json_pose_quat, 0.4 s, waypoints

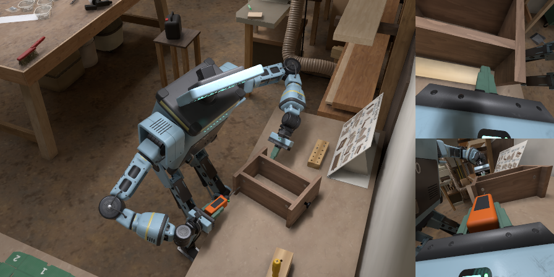R 347 -228 892, 2 100 -7, 100 -2 0, 42. L 357 178 865, -1 -71 -71, -100 1 -1, 0. Base. Camera 1096 -1038 2312, -51 53 -68, 75 66 -5
{"right": {"position": [0.347, -0.228, 0.892], "rotation": [0.476, -0.523, -0.512, -0.488], "gripper": 0.042}, "left": {"position": [0.357, 0.178, 0.865], "rotation": [0.270, 0.648, -0.659, 0.270], "gripper": 0.000}, "base": [0.000, 0.000, 0.000]}

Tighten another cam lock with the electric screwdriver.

{"right": {"position": [0.337, -0.228, 0.891], "rotation": [0.478, -0.521, -0.514, -0.486], "gripper": 0.032}, "left": {"rotation": [0.272, 0.648, -0.659, 0.269]}}
